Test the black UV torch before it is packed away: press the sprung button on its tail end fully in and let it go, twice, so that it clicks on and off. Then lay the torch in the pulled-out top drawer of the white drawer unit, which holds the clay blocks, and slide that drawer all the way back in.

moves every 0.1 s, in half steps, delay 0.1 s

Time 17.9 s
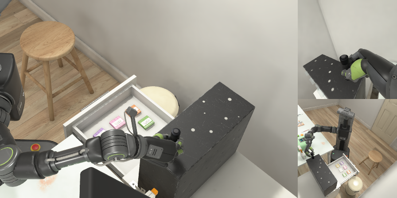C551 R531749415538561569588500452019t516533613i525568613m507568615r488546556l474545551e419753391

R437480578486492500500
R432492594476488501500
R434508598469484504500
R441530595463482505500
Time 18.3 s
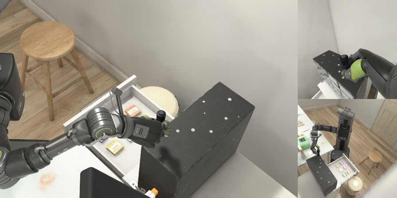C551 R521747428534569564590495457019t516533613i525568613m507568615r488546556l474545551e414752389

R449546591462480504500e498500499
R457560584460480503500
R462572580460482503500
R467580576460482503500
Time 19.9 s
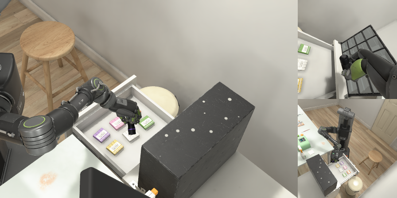C551 R502816476516596475598488514019t516533613i525568613m507568614r488546556l474545551e439746416

R508614524460488503500e554538590
R516614508460488503500e545546582
R525614495460488503500e538556574
R531614482466490504500e531568563
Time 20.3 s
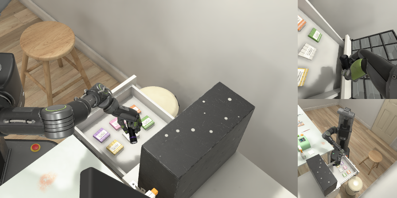C551 R504835478516587454597494523019t516533613i525568613m507568614r488546556l474545551e447751428

R531614477475492503500
R526610479484494502500
R519604481
R512584489
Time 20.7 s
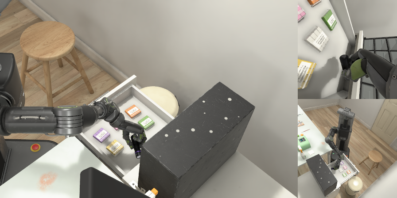C551 R509857474517579442596500528019t516533613i525568613m507568614r488546556l474545551e452764439

R507564493
R502542497
R499528497t503519493i500493499m499488496r500501499
R498512499t501507498i500498500m500496499r500501500e500514500
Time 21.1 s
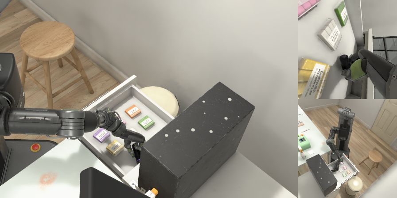C551 R511869473517579442596500528019t516533613i525568613m507568615r488546556l474545551e452774443

Rt500499500i500501500m500501500r500499500e500510496
Rt500499500r500499500
Rt500499500i500502500m500502500
R500498500t500499499i500503500m500503500
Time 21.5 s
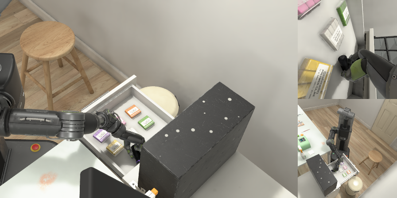C551 R511870473517580442596500528024t516529613i525569614m507570615r488546556l474545551e452776443

Rt500498499i500506500m500504500
R500498500498500499500
Ri500506500
Rt500499500i500503500m500502500r500500501l500500501
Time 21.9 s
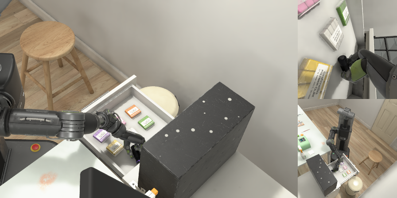C551 R511870473517579441596500529029t515527612i525571614m507573615r488546556l474545551e452776443

Ri500501500
Rt501499501i501502500r500500503l500500502
Ri501504500r500499503l500499502
Rr500500505
Rl500498503
Rr500501503l500500504
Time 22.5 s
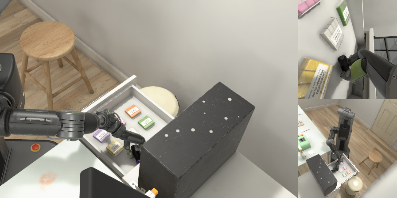C551 R511870473518579441596500529030t516526613i525570614m507575615r488545560l474544554e452776443

Rr500501502
hold
R498500499r500500501l500500501
hold
hold
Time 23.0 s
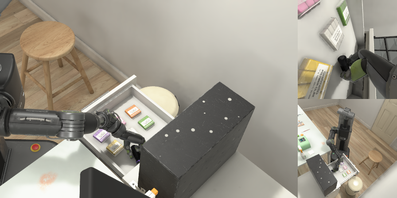C551 R511870473518579441596500528030t516526613i525570614m507575615r488546563l474544558e452776443

R496480502t500496500i501509500m500504499
R491460511t500490500i501516499m500509499
R475436527503502499500t500485500i500519499m500514500
R455428544509502501500t500482500i500519497m500517500
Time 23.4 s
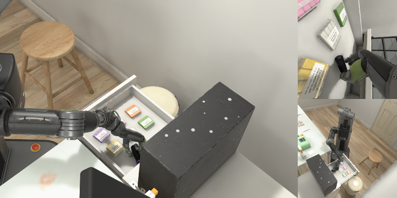C551 R509864475518579442596500528048t516518613i526582614m507583614r488546564l474544558e452771442

R436428561518504502500t500481500i500518496m500518500
R425436571527506503500t500485500i500513497m500514500e496464483
R421446578536510504500e496476483
R418456578540510504500e497484486
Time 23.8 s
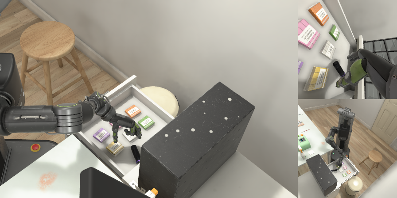C551 R498853485515586452597497526083t516499614i525597611m507601614r488546564l474544558e452764441

R416464582541510503500i500502499e498490499
R415468583541510503500e500498500
R417472584540510504500
R415476583542508506500
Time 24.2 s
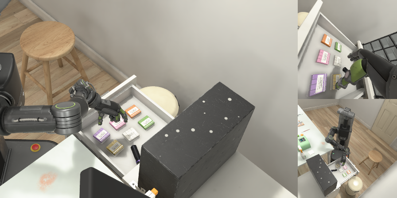C551 R482846501511596476598493518084t516497613i525600610m507603614r488546564l474544558e451762439

R414478585542508506500
R414480585543510504500
R413484587541510503500e504530534
R414490585541510503500e503538540
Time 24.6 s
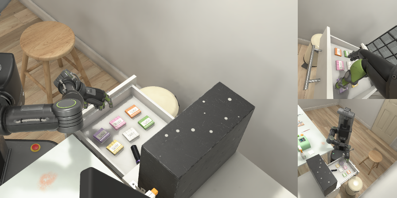C551 R464842520508600506599492509084t516497613i525600609m507603614r488546564l474544558e452766445

R414498585540508504500e499544549
R418508583538508503500
R430526571529506502500
R446542553519504500500
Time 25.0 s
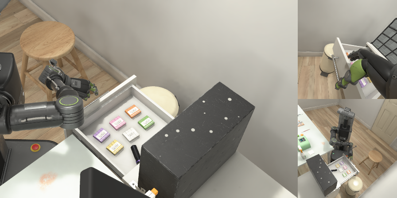C551 R449843536507595529600493501084t516497613i525600609m507603614r488546564l474544558e451774456

R473564528509502501500
R494574506504500500500
R515566484
R527546470
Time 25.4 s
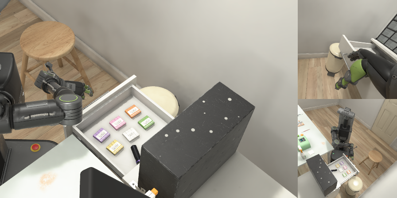C551 R445854539506594533600493500084t516497613i525600609m507603614r488546564l474544558e449780461

R534522465e509502463
R536508463
R541500460
R554500449498504499500
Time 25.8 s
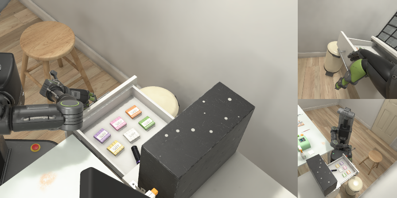C551 R452859532506594533600493500084t516497613i525600609m507603614r488546564l475544557e451780454

R569500438497510501500
R582500429494516501500
R592498421492518502500l499501501
R593498419491520503500
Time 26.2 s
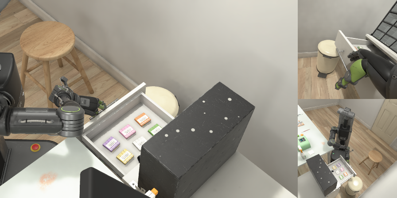C551 R466859520509595530600493492084t516497613i525600609m508601615r488546564l474544558e452776444

R594498421492522505500
R593498422492522505500
R594498421492522502500m499503499l500499500
R594498421492522502500m498504498e495490463
